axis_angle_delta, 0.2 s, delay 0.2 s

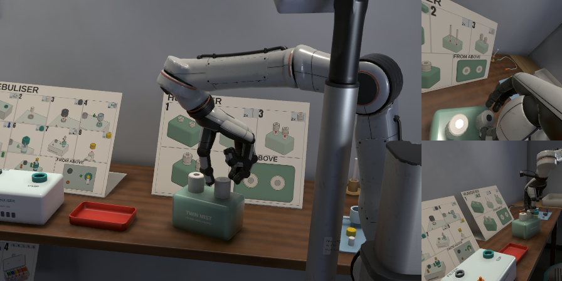R 394 313 149, 2 1 -100, 44 -90 0, 45, tips 21 33 176, 34 99 178, 9 100 178, -14 57 94, -30 56 85. Camera -992 379 688, 95 -2 -31, -1 -100 5

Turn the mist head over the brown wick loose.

position: 0.0 0.0 -0.8; rotation: -0.01 0.02 -1.00 35.5; gripper: 3.3; thumb: 0.0 0.5 0.0; index: -0.1 -0.8 0.0; middle: 0.0 -0.7 0.0; ring: 0.0 0.0 0.0; little: 0.0 0.0 0.0
